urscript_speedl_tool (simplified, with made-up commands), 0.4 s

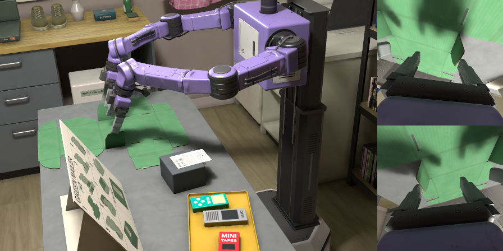R -357 828 1786, -30 92 -26, 27 -18 -95, 94. L -310 828 1613, -39 92 7, 26 18 -95, 94. Base. Camera 923, -2 47 88, 100 5 0

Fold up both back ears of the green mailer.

right: speedl(in_tool([-0.005, -0.077, -0.013, 0.24, 0.00, -0.10]), a=5)
right: rq_move(0)
left: speedl(in_tool([-0.008, 0.075, -0.013, -0.23, 0.01, 0.09]), a=5)
left: rq_move(0)
set_base([0.000, 0.000, 0.000])
